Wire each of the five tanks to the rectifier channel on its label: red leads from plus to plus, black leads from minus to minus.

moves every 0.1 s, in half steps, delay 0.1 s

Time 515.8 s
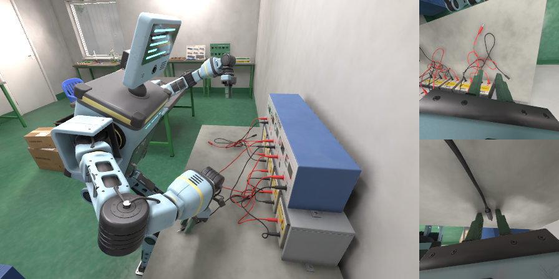C530 R473659364453586477544500410028e452589319 L527596539499594467549529582028e463577584

hold
hold
hold
hold
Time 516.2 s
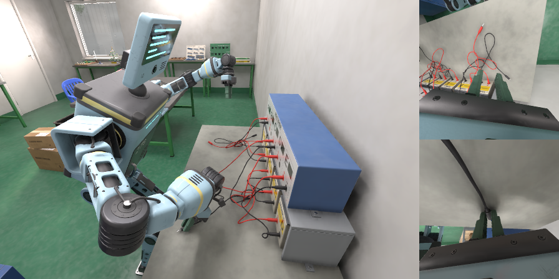C530 R473659364453585477544500410011e452589319 L527596539499594467549529582028e463577583

hold
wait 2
R501474502500508500500
R501444504500520500500e491470492
R509430511502540499500
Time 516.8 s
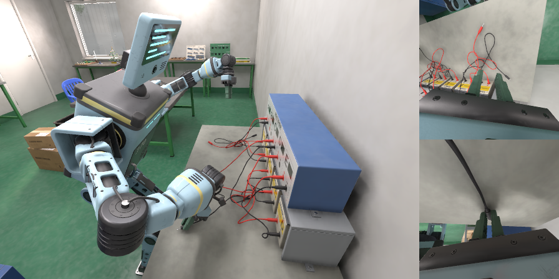C530 R473655364452586480539500408010e452588319 L527596539499594467549529582028e463577584

R517432520500560500500
R522446523500570503500
R526458525501572502500
R529464525500572500500e484486490
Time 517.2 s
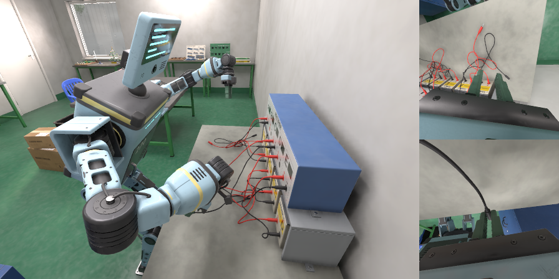C530 R477641368448586503494500400010e449582317 L527596539499594467549529582028e462577584

R529464525500572500500e480482488
R529464525500572500500e474484485
R531466524500572500500
R532466522500572500500
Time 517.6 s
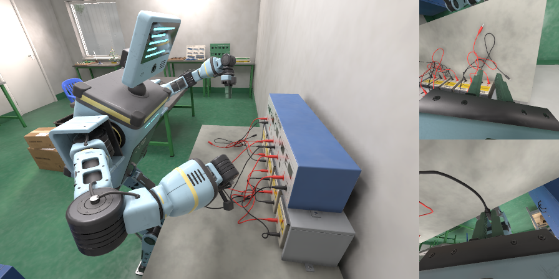C530 R483634373456586527448500414010e445579314 L527596539499594467549529582028e462576584

R535464523500572500500
R534464521500574500500e469488485
R535464520500574500500e471484488
R534464518500572500500e471486488
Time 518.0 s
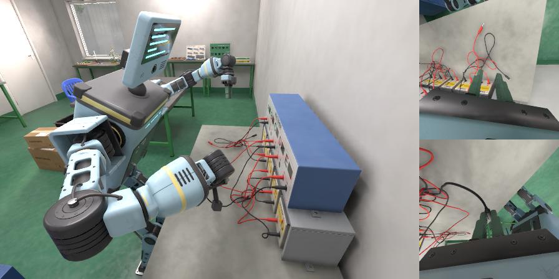C530 R492625378480586547408500462010e439577311 L527596539499594467549529582028e462576584

R536464517500572500500e475486490
R536466514501572502500e479486494
R536464514500572500500e482482494
R536464514500574500500e493478501
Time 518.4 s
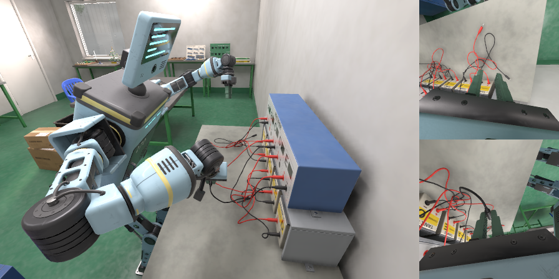C530 R500618382508586551401500516010e433574309 L527596539499594467549529582028e462576584

R536464511500574500500e501476504
R535466510500572500500e506470508
R535464510500572500500
R532464510501574502500
